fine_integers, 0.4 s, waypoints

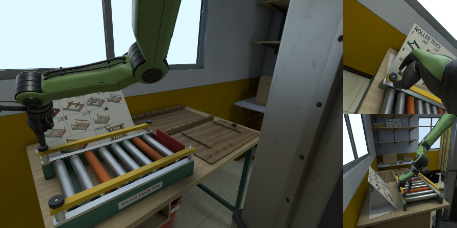R 385 -530 157, 2 -8 -100, 31 -95 9, 24, tips 14 20 124, 15 74 125, 6 44 74, -10 40 66. Base. Camera 133 80 445, -27 -90 -34, -96 27 4
38533,-53045,15681,30174,4744,175,2374,1442,1997,12428,1510,7364,12529,630,4378,7424,-995,4049,6558,0,0,0

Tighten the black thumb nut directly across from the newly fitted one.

38550,-52989,15823,30160,4740,200,2376,1453,1972,12430,1467,7383,12524,626,4379,7434,-993,4048,6567,1040,-11,-216
